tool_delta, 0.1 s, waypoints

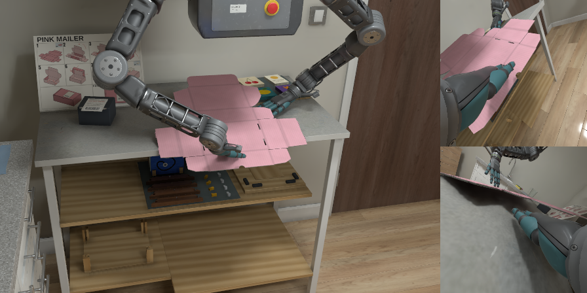R 258 869 1854, -25 96 -15, -83 -29 -47, 29, tips 56 104 74, 27 143 97, 4 153 102, -18 145 97. L 52 863 1427, 0 100 1, -32 1 -95, 30, tips 56 -104 74, 27 -144 97, 5 -154 100, -18 -145 97. Base. Camera 1732, 2 47 88, 100 -4 0

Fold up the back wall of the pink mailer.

R487540513500500500499t500500500i500500500m500500500r500499501 L500500490500500499499t500500500i500500500m499501502r500500500 B501500500
